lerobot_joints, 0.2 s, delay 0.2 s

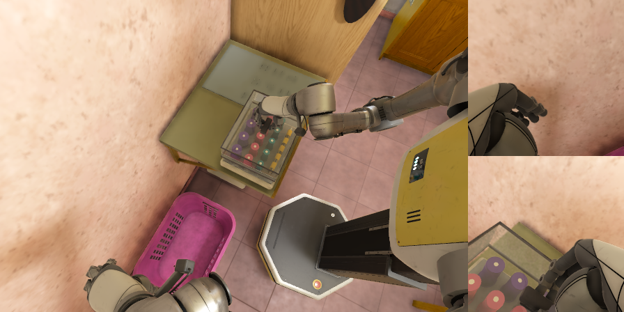R joints 0 20 -35 135 -10 -96 43, 449 -189 200, 0 0 -100, 99 -10 0, 14, tips 16 34 134, 26 64 135, 7 64 135, -11 46 60. L joints 24 50 -11 129 41 -98 41, 579 345 380, 0 0 -100, -100 0 0, 104, tips 9 10 133, 25 -112 135, 6 -113 135, -11 -113 131. Torso joints 910. Base. Camera 426 245 950, 10 -36 -93, -93 -35 3
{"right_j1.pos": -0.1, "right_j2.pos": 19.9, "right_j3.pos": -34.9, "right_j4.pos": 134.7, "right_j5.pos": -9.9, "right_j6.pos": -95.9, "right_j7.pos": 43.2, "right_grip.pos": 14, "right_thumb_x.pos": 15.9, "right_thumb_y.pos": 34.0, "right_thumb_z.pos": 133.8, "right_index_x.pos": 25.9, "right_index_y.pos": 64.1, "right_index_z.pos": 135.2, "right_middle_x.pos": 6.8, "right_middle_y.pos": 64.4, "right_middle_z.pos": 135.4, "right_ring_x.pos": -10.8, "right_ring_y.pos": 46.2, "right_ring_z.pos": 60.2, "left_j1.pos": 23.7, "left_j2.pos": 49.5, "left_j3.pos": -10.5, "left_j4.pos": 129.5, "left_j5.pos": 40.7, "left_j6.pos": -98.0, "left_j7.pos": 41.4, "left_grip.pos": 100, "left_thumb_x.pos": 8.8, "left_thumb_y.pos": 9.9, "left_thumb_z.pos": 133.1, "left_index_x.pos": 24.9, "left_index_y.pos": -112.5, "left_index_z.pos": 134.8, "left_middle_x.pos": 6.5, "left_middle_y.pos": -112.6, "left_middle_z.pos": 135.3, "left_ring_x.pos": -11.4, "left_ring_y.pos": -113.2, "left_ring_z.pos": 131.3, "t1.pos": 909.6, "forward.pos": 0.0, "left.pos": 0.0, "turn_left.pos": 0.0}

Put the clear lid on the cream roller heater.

{"right_j1.pos": -2.6, "right_j2.pos": 20.3, "right_j3.pos": -35.7, "right_j4.pos": 131.9, "right_j5.pos": -11.1, "right_j6.pos": -91.1, "right_j7.pos": 44.0, "right_grip.pos": 0, "right_thumb_x.pos": 18.4, "right_thumb_y.pos": 57.9, "right_thumb_z.pos": 125.0, "right_index_x.pos": 23.5, "right_index_y.pos": 52.1, "right_index_z.pos": 130.9, "right_middle_x.pos": 6.0, "right_middle_y.pos": 52.5, "right_middle_z.pos": 130.0, "right_ring_x.pos": -10.8, "right_ring_y.pos": 46.0, "right_ring_z.pos": 60.5, "left_j1.pos": 23.6, "left_j2.pos": 49.5, "left_j3.pos": -10.6, "left_j4.pos": 129.5, "left_j5.pos": 40.7, "left_j6.pos": -98.0, "left_j7.pos": 41.4, "left_grip.pos": 100, "left_thumb_x.pos": 8.8, "left_thumb_y.pos": 9.9, "left_thumb_z.pos": 133.1, "left_index_x.pos": 24.9, "left_index_y.pos": -112.5, "left_index_z.pos": 134.8, "left_middle_x.pos": 6.5, "left_middle_y.pos": -112.6, "left_middle_z.pos": 135.3, "left_ring_x.pos": -11.4, "left_ring_y.pos": -113.2, "left_ring_z.pos": 131.3, "t1.pos": 909.8, "forward.pos": 0.1, "left.pos": 0.1, "turn_left.pos": 0.0}
